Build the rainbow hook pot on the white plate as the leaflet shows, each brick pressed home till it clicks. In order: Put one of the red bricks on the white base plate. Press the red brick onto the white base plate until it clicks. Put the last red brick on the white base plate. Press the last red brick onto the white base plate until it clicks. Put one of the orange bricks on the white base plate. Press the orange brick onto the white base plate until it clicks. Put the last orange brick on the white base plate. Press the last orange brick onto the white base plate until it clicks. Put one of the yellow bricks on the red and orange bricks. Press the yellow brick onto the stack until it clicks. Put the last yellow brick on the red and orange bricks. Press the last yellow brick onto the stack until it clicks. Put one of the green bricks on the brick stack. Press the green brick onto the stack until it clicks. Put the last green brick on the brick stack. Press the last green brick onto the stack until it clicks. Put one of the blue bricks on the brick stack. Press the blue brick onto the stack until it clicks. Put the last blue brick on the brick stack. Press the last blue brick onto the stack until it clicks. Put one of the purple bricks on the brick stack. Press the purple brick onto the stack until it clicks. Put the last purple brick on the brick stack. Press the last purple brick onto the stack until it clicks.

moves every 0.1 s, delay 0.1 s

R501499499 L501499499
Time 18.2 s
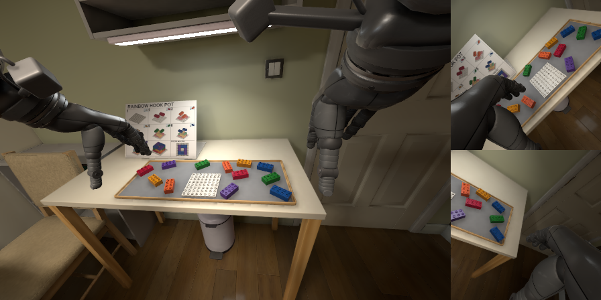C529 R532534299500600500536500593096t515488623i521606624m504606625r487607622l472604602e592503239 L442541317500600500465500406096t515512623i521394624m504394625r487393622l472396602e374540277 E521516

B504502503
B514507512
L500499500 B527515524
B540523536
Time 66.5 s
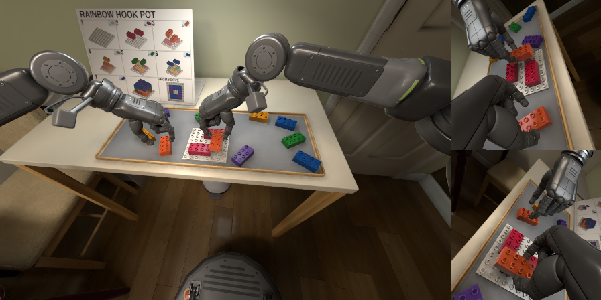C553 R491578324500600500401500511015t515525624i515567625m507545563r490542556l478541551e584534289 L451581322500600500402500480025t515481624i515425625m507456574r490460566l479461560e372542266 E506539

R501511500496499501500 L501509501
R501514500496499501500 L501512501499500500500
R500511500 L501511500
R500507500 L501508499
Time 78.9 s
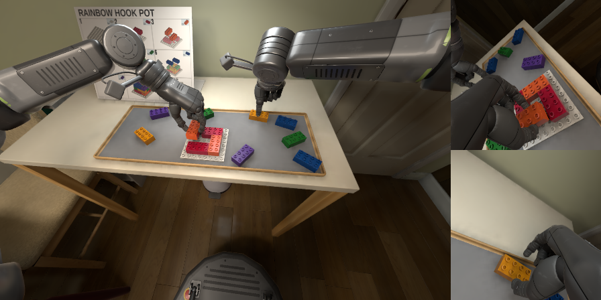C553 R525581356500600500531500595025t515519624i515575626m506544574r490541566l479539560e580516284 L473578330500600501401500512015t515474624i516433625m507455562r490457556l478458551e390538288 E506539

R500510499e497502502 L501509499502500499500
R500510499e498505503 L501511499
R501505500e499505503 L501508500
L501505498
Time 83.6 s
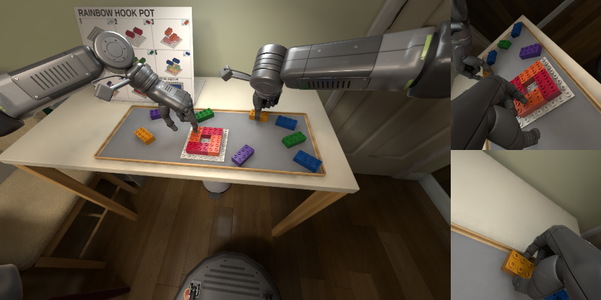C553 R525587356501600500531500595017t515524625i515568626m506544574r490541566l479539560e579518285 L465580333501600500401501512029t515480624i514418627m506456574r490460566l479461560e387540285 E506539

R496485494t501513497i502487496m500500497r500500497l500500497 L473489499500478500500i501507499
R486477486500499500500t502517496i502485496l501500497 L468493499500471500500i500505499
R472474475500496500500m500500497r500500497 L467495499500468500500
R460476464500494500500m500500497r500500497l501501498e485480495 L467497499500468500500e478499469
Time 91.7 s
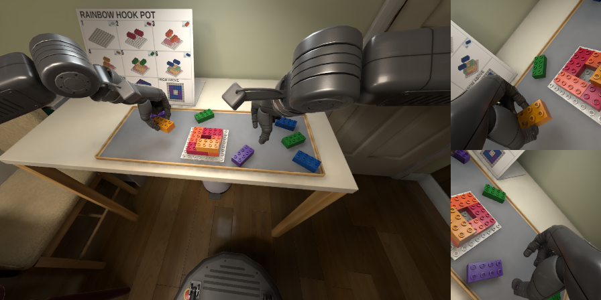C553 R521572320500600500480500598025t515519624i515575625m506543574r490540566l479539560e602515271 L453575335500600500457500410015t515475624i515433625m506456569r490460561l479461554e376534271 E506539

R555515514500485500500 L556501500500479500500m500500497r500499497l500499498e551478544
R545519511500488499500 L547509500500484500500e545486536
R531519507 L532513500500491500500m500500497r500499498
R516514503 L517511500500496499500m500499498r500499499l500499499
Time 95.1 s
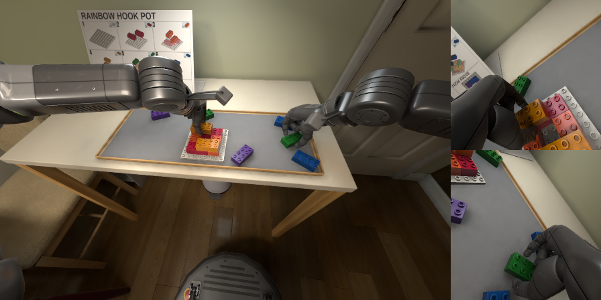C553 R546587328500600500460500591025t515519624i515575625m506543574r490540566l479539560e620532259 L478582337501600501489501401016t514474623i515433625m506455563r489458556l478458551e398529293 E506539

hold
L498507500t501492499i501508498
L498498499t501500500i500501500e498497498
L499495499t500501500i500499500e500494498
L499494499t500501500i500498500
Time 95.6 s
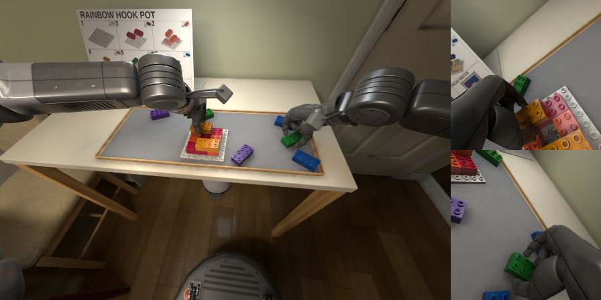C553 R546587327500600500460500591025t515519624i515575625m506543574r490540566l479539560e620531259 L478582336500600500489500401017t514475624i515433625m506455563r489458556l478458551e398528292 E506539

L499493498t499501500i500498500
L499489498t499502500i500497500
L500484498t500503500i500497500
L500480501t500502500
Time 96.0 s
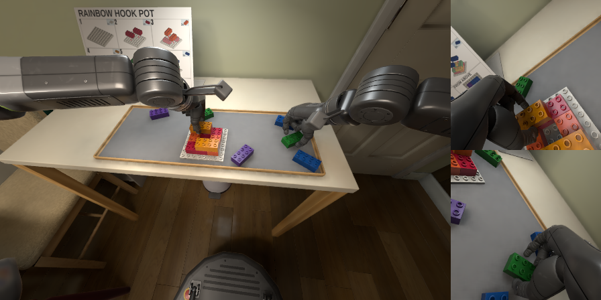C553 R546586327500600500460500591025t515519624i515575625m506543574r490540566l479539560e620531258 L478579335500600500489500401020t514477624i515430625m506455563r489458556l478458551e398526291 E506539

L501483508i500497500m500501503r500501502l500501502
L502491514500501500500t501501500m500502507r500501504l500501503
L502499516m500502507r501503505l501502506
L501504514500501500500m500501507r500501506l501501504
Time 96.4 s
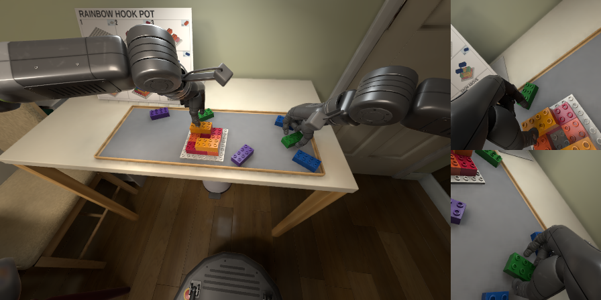C553 R546587327500600500460500591025t515519624i515575625m506543574r490540566l479539560e620531258 L478574338500600500488500401023t514479624i515427625m506456566r490459558l478459552e399524291 E506539

L500507508t501501501m500500505
L500509502m500500502r500499503l500500502
L500510499500500500500m500499502r500500502
L500511499r500500502l500500502e502503502
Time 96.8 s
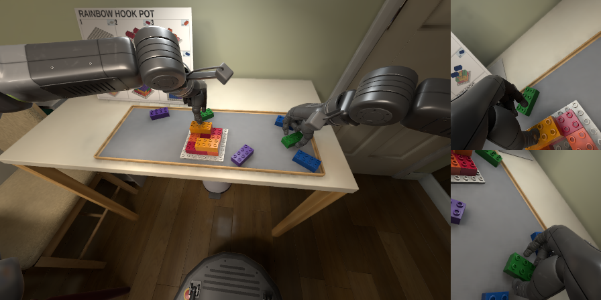C553 R546587327500600500460500591025t515519624i515575625m506543574r490540566l479539560e620531258 L479576342500600500488500401025t515481624i515426625m506457573r490460564l478460557e400526292 E506539

L500513499e501504502
L499517499t501501500m500500501e500506502
L499518500t501501500
L498519499l501501501
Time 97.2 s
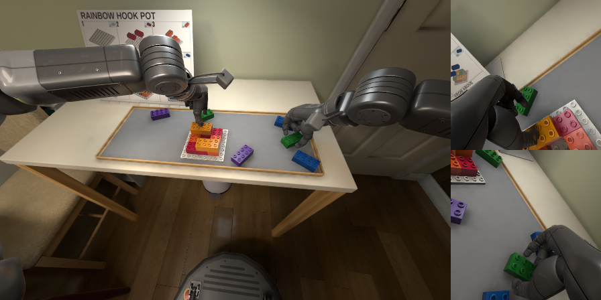C553 R546587327500600500460500591025t515519624i515575625m506543574r490540566l479539560e620532259 L479578343501600500487500401025t514481624i515426625m506456574r490460566l478460559e400527293 E506539

L498519499t502501501
L498519498t503501501
hold
Lt504502502
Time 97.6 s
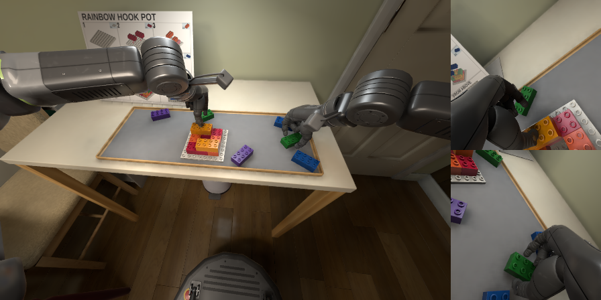C552 R546588328500600500460500591025t515519624i515575625m506543574r490540566l479539560e620532260 L479579344501600499487499401024t513480623i515426625m506457574r490460566l479461560e400528294 E506539

hold
Lt505502502
hold
Rt500504500i500496500 L498513499
R500500501 L498503499t506503502
Ri500496500 L499495499
Rt500503500i500496500 L499490498
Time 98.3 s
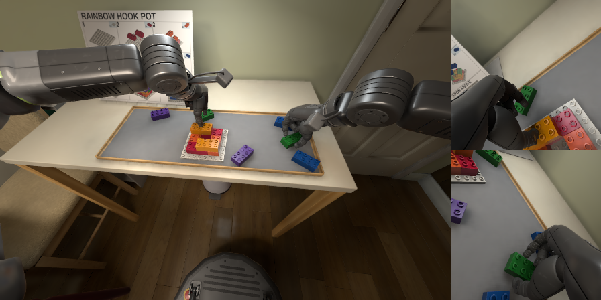C553 R546588328500600500460500592021t515522624i515572625m506543574r490540566l479539560e620532259 L479578343501600498487498401024t515480624i515426625m506457574r490460566l479461560e400527294 E506539

Rt500503500i500496500 L497485499502499500500
Rt500503500i500496500 L492483502502497500500
Rt500504500i500496500 L483484509501491500500t497499499e497492496
Rt500503499 L473488516500481500500e500491496
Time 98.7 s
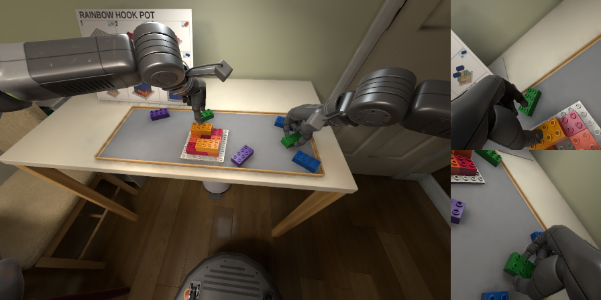C553 R546587327500600500460500592017t515524624i515569625m506543574r490540566l479539560e620531258 L478574343500600500489500401027t519483626i515426625m506457574r490460566l479461560e399526292 E506539

R498495500t500508498i501491498m500500497r500500498l500500498 L466490521500473500500
R495486500499499500500t501514497i502485496r500500497l501500497 L465494523500470500500
R484476500500494500500t501514497m500500497 L464497523500469500500t499499500
R469472500500485500500t501516496i502485495m500500497r500500497l501501497 L464502522500470501500
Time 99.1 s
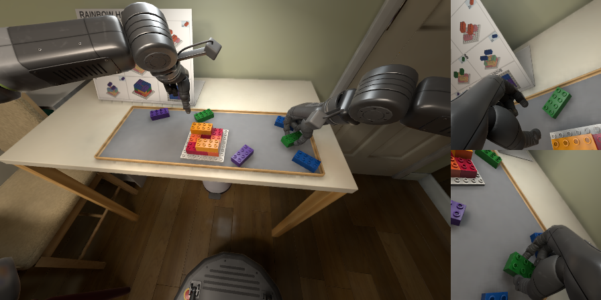C553 R546585327500600500459500591015t515526624i515567625m506543572r490540564l479539558e620530258 L466570351500600500520500402026t516481625i515426625m506457574r490460566l479461560e399523291 E506539

R456473500500477500500i502484496m500500497r500500497e478488524 L468507519500475501500
R450476501500472500500m500500497l500500498e473490528 L476511514500485501500
R447480500500469500500i502485496m500500497r500500497l500500498e470495531 L486510509501493500500
R446483500500468500500e467501533 L494505503501498500500e500501501
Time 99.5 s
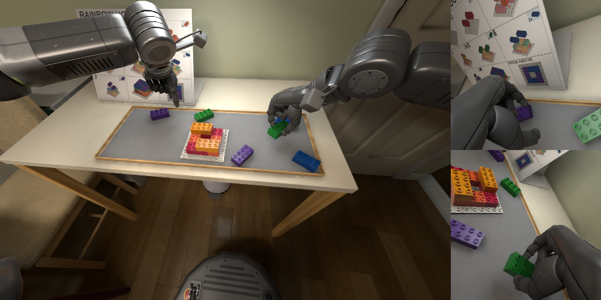C553 R531575327500600500437501577014t515526624i515567625m506544569r491540561l479540555e612526266 L454572359500600499551499414025t515480625i515426625m506457574r490460566l479461560e401524292 E506539

R444488500500467500500m500500497r500501497l500501498e463506535
R445491501500467501500e458508535
R445497500500469501500m500500497l500501498
R446502501501471501500m500501498r499501499
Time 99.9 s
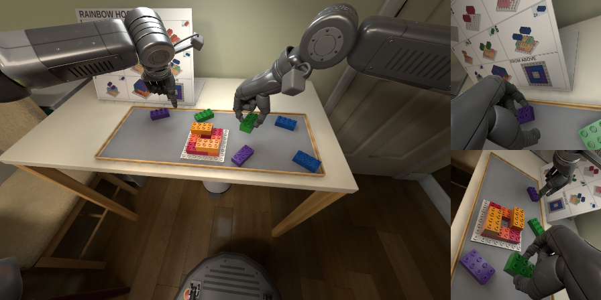C553 R510570328501600499410501543014t515526624i515567625m506544565r491541558l479540553e598527279 L453574360500600500552500415025t515480625i515426625m506457574r490460566l479461560e400524292 E506539

R453508500501477500500
R466512500500487500500
R482510499500495500500r500502499l500501499
R494506499
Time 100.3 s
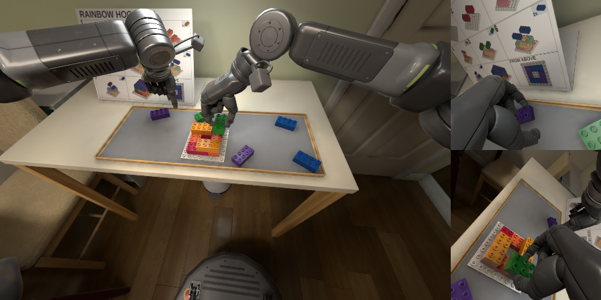C553 R491572328501600499401501513015t515526624i515567625m506544563r490541557l478541551e582532289 L453574359500600500552500415025t515480625i515426625m506457574r490460566l479461560e401524291 E506539

L501498499
hold
hold
hold
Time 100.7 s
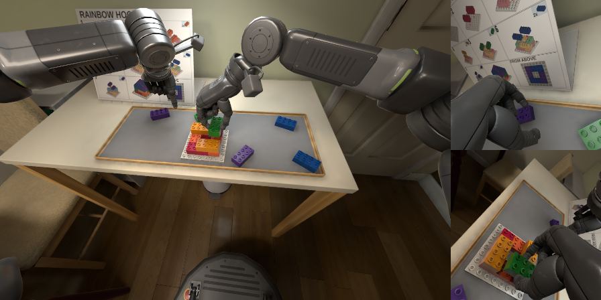C553 R489574328500600500401500512015t515526624i515567625m506544563r490543556l478542551e580533290 L453574360500600500552500415025t515480625i515426625m506457574r490460566l479461560e401524292 E506539

hold
hold
R502499499 L502499498
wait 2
L501498499
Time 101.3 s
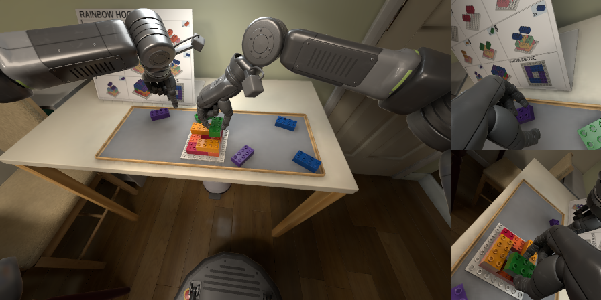C553 R490574328500600500401500512015t515526624i515567625m506544563r490543556l478542551e581533290 L453574359500600500552500415025t515480625i515426625m506457574r490460566l479461560e401524292 E506539

hold
R501499499501500501500
R501504498503500501500
R502509497504500502500e507502498
R502511497 L501499499
R501509498502500501500
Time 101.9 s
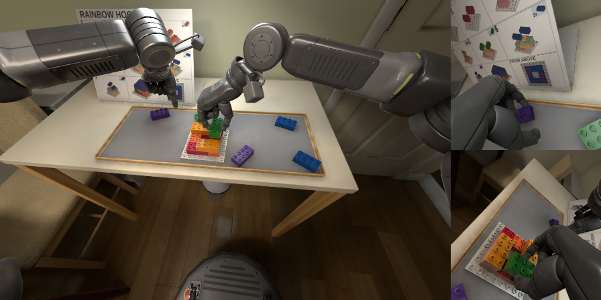C553 R490576328499600503401499512015t515526624i515567625m506544563r490543556l478542551e582534289 L453574359500600500552500415025t515480625i515426625m506457574r490460566l479461560e401524292 E506539

R500507498
R500506498
R500503499
R500502499
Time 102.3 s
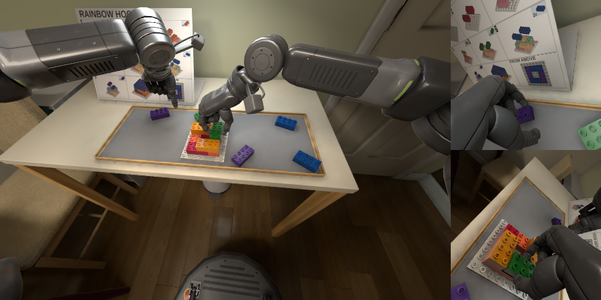C553 R490579328498600504401498512015t515526624i515567625m506544563r490543556l478542551e583535289 L453574359500600500552500415025t515480625i515426625m506457574r490460566l479461560e401524292 E506539

R501501499
R501501499
hold
hold
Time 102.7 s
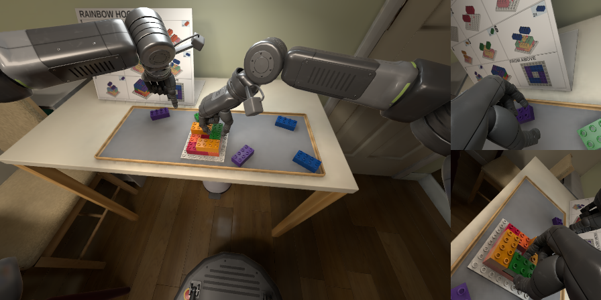C553 R490580328498600504401498512015t515526624i515567625m506544563r490543556l478542551e583535289 L453574359500600500552500415025t515480625i515426625m506457574r490460566l479461560e401524292 E506539

R501503499t500508498i501492498
R501505499t500501500i500500501
R501503499t500499500i500501500
R501500499t500498500i500502500
R501496499t500498500i500501499
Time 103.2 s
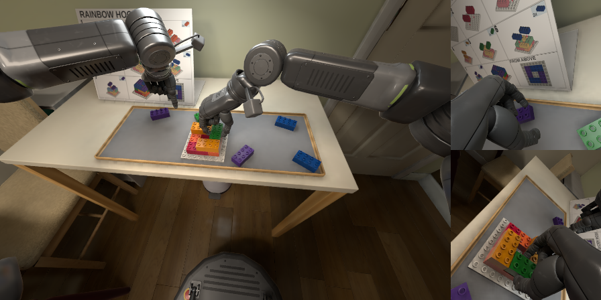C553 R490581328498600504401498512017t515525624i514569626m506544563r490543556l478542551e583536289 L453574360500600500552500415025t515480625i515426625m506457574r490460566l479461560e401524292 E506539

R501495499t500497500i500502500
R501494498t500496500i500504500m500499504r500498504l500499503
R500491499m500500506r500499503
R500486499m500500506r500498507l501498506
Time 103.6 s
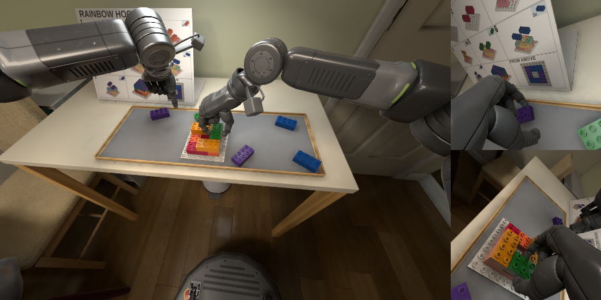C553 R490580328498600504401498512021t515522624i515571626m506544564r490543557l478542551e583535289 L453574359500600500552500415025t515480625i515426625m506457574r490460566l479461560e401524292 E506539

R502482499m500500506r500500504l500499503
R509485500498500499500m500499505r500500504l500500503
R516491502496501498500r500500502l500500502
R519499504496501499500m500500502r500500502
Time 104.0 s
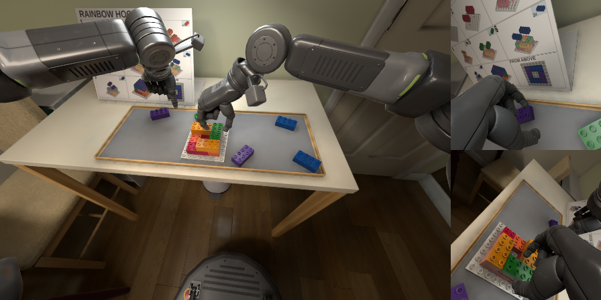C553 R491575328499600504401498512024t515520624i515574626m506543572r490541563l478540556e583533288 L453574359500600500552500415025t515480625i515426625m506457574r490460566l479461560e401524292 E506539

R516504503e508502497
R510507501r500499502l501500501e506503498
R504507499
R501510498
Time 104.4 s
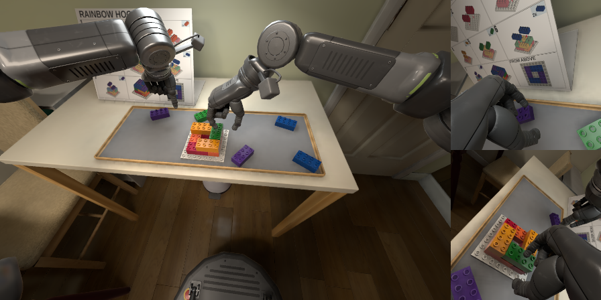C553 R496576329500600500401500513024t515520624i515574626m507543574r490541565l478540558e586534287 L453574359500600500552500415025t515480625i515426625m506457574r490460566l479461560e401524292 E506539

R501512499l500499501
R501514499
R502517499
R502519499
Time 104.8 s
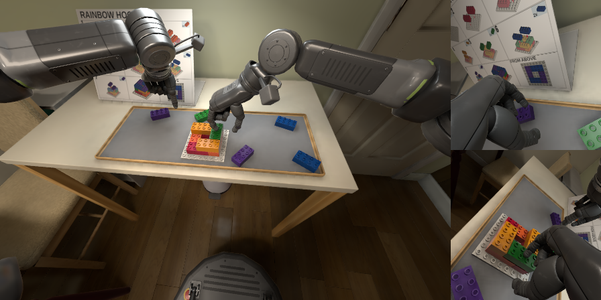C553 R496578330498600501401498513023t515520624i515573625m507543574r490540566l479539559e587536288 L453574360500600500552500415025t515480625i515426625m506457574r490460566l479461560e401524292 E506539

R502518499499500497500i501502501
R502518499
R503519499
Ri500504502
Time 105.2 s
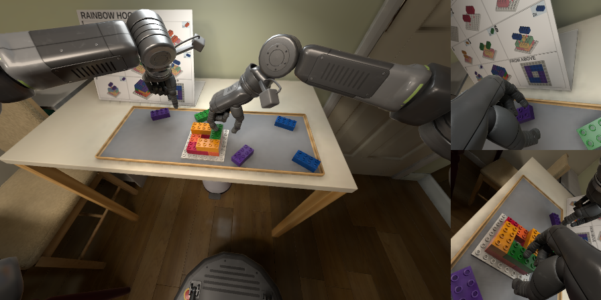C553 R496579330496600501401496513023t515520624i515572624m507543574r490540566l479539559e587537288 L453574360500600500552500415025t515480625i515426625m506457574r490460566l479461560e401525293 E506539

Ri500505502
hold
Ri500506502
hold
R505513498i500507502
